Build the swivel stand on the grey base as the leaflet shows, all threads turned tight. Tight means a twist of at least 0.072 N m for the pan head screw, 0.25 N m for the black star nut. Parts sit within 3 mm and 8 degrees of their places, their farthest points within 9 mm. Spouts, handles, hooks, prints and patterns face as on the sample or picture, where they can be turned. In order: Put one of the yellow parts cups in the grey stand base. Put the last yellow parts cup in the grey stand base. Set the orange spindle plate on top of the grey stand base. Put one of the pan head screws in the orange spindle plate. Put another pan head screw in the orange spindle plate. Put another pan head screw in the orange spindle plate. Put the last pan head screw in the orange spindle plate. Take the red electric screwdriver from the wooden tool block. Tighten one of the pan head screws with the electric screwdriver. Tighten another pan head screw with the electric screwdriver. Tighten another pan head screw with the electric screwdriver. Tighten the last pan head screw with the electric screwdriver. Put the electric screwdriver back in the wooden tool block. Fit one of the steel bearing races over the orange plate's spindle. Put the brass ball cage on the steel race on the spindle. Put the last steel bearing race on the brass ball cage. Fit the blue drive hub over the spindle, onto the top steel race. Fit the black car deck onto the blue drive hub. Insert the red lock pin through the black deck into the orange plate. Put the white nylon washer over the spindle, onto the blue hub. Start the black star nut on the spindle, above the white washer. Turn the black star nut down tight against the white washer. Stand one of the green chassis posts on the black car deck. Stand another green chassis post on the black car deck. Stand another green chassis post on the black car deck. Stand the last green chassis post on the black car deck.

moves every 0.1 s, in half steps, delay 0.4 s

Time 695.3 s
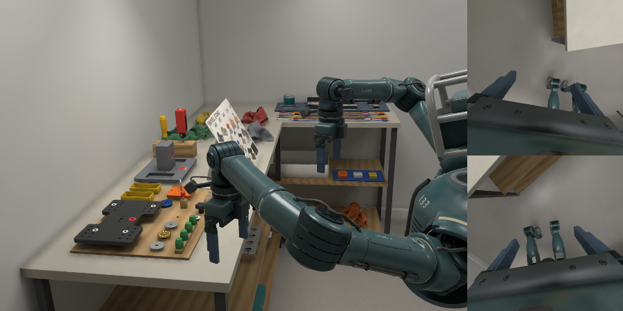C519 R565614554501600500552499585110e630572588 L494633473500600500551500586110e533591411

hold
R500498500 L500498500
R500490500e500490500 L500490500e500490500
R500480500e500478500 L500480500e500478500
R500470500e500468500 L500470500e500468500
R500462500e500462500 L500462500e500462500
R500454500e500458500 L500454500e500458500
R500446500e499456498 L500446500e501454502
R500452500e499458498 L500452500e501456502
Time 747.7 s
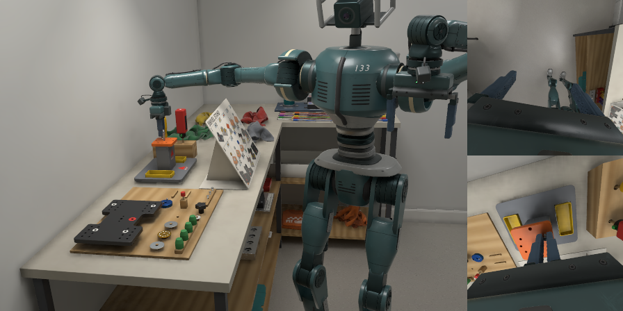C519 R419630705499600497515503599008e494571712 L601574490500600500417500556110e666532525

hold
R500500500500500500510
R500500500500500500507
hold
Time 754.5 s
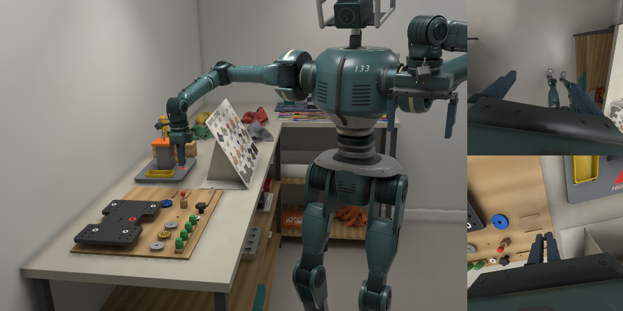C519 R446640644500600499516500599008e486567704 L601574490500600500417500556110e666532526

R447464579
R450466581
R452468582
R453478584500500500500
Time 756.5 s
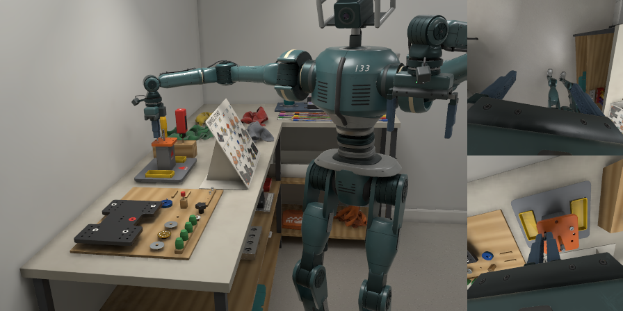C519 R416627691500600500515500599008e489568708 L601574490500600500417500556110e666532526

hold
hold
hold
R500508500
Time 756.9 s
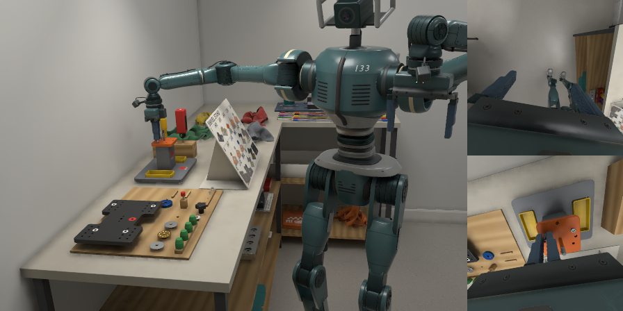C519 R416630691500600497515503599008e489568708 L601574490500600500417500556110e666532526

R500516500
R500512500
hold
hold
hold
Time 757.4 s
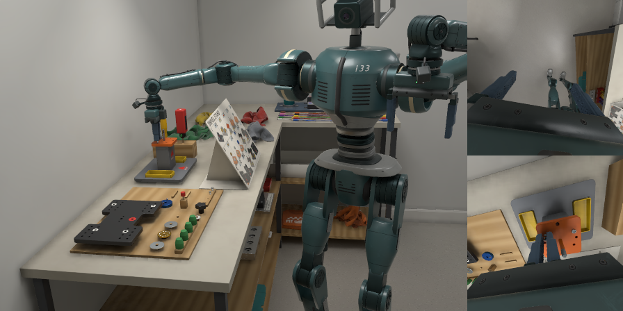C519 R416631691500600497515503599008e489568708 L601574490500600500417500556110e666532526

hold
R499500498
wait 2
R499498498498500501510
R499498498498500501507
R500500500500500500500
hold
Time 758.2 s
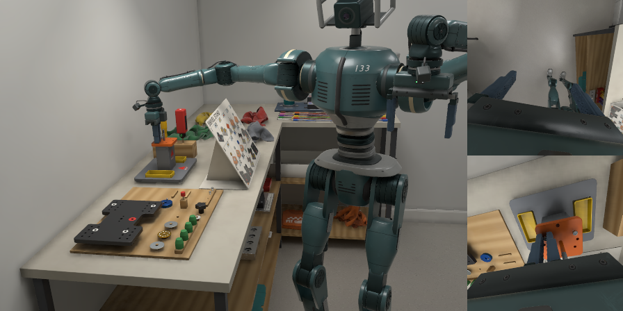C519 R417633691500600497515503599008e489568708 L601574490500600500417500556110e666532526

hold
hold
hold
hold
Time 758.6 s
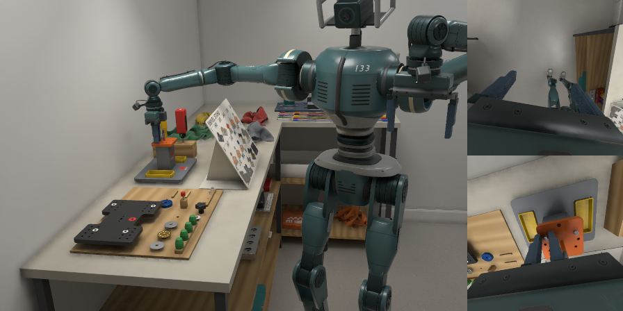C519 R416632691500600496515504599015e489568708 L601574490500600500417500556110e666532526

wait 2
R500494500
R500484500e503508501
R500460500
R502438499500500500511
R504436486
R506452467501500502500
R510488440503500503500
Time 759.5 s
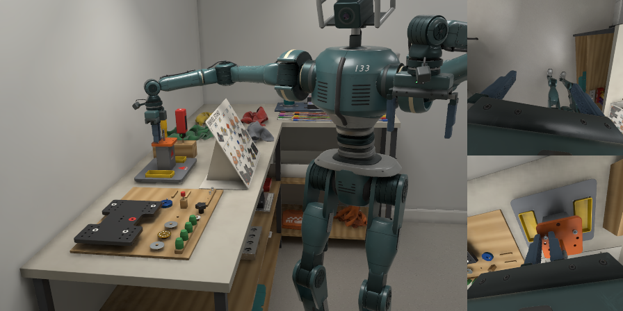C519 R416631691500600497515503599015e489569708 L601574490500600500417500556110e666532526

R518524419503500503500
R526540408502500506500
R530542409
R536540413501500504500
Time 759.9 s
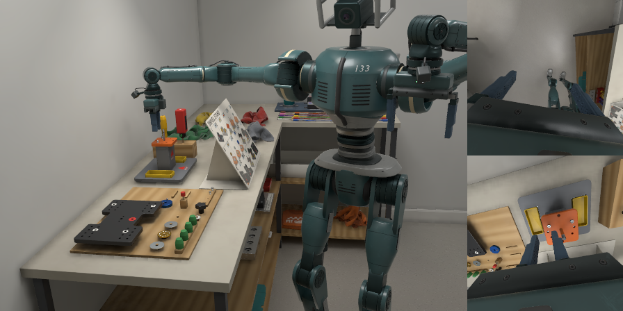C519 R417619688499600497515503599026e490569709 L601574490500600500417500556110e666532526

R540540414502500506500
R548540418500500506500
R555540422500500506500
R561542428
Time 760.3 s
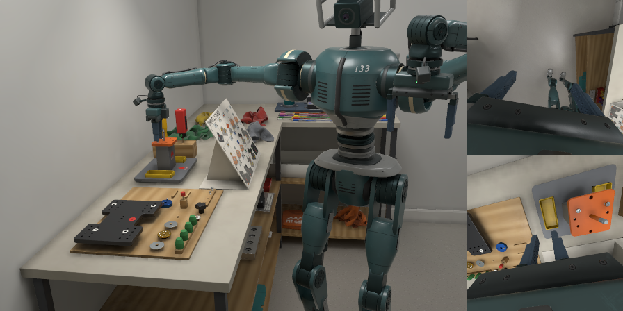C519 R421624671496600498515502599026e489568708 L601574490500600500417500556110e666532526

R565542433501500504500
R571540440502500506500
R576540442502500506500
R579540450501500504500
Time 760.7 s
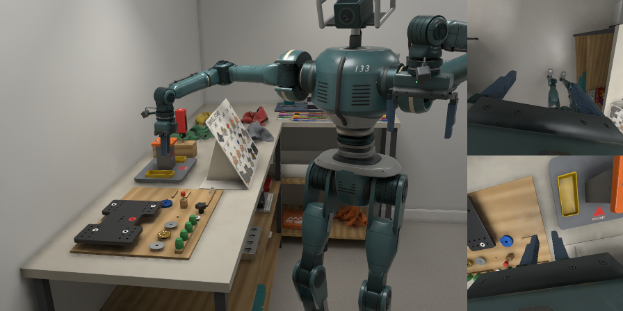C519 R432634651491600500515502599026e487567705 L601574490500600500417500556110e666532526

R582540455501500504500
R585540463500500506500
R584540467500500506500
R572536475
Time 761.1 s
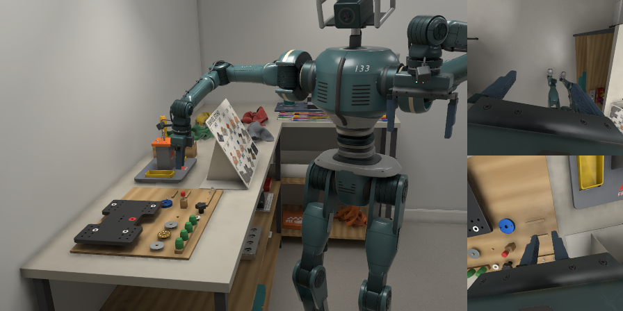C519 R447643637488599501515501599026e484567701 L601574490500600500417500556110e666532526

R553532481501502502500e481500466
R527528492e485500473
R508522498500500500500
R500514500
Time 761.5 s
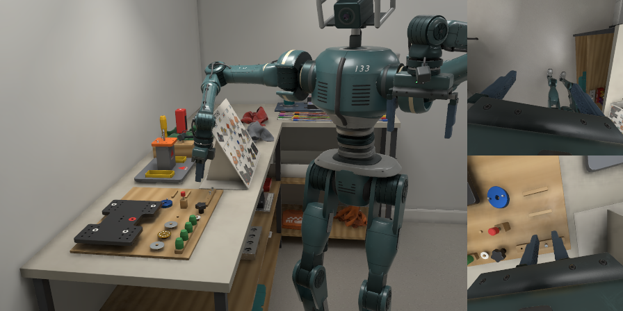C519 R463651629484599502515501599026e480567695 L601574490500600500417500556110e666532526

hold
hold
hold
hold
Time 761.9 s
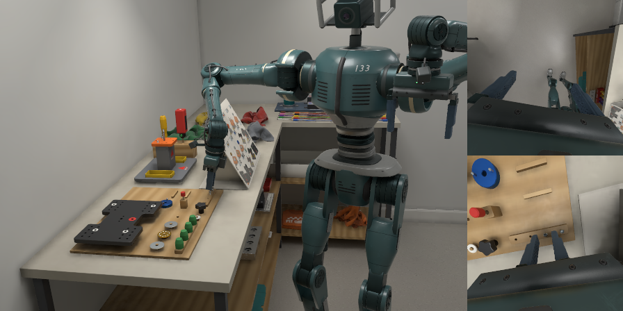C519 R473658626483599503516500599026e477568690 L601574490500600501417500556110e666532525

R498510501500500500490
R498522501
R500522500
R500514500
hold
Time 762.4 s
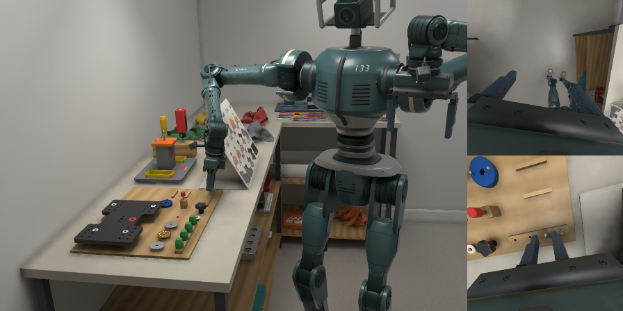C519 R473659626483599502516500599026e477568690 L601574490500600500417500556110e666532526

hold
R500500500500500500484
hold
hold
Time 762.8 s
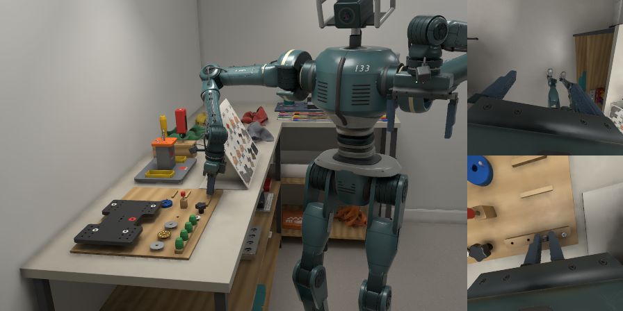C519 R473663626483599503516500599016e476569688 L601574490500600500417500556110e666532526

hold
hold
hold
R500482500
R498462501
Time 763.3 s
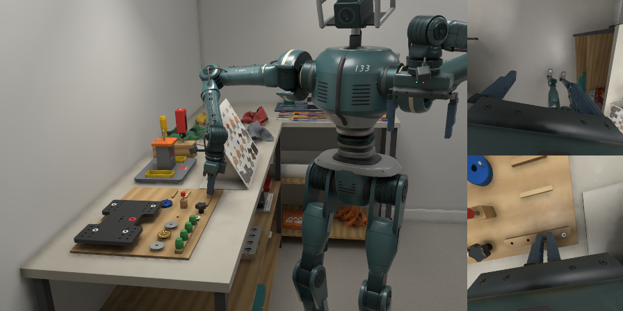C519 R473663626483599503516500599008e476569688 L601574490500600500417500556110e666532526

R497436503
R494418508
R491404511
R488398514
R485396517
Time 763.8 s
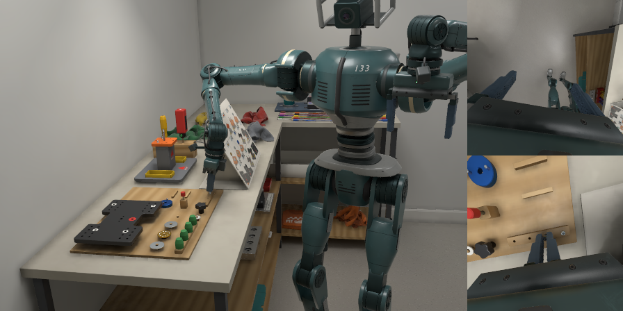C519 R472659626483599502516500599008e477568690 L601574490500600500417500556110e666532526

R482400522
R470412539e531512538
R457430558e537522543
R443456572
